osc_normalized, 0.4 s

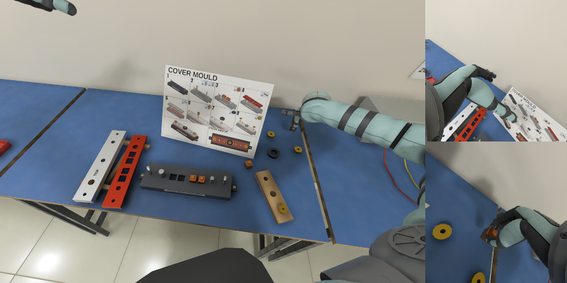R 522 -498 74, 3 -2 -100, 75 -66 3, 18, tips 14 25 104, 20 55 105, 6 55 105. L 461 97 510, 41 -75 -52, -86 -51 7, 81, tips 13 10 103, 18 -89 104, 3 -89 105. Base. Head -16 45. Camera 127 -24 581, 60 -19 -77, -27 -96 3

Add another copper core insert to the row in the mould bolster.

[-0.306, 0.370, 0.108, -0.020, -0.019, 0.050, 0.93, 0.000, 0.000, 0.000, 0.000, 0.000, 0.000, 0.000, 0.000, 0.000, -0.003, 0.000, 0.001, 0.000, 0.000, 0.000, -1.00, 0.000, 0.000, 0.000, 0.000, 0.000, 0.000, 0.000, 0.000, 0.000, 0.000, 0.000, 0.000, 0.000, 0.000]
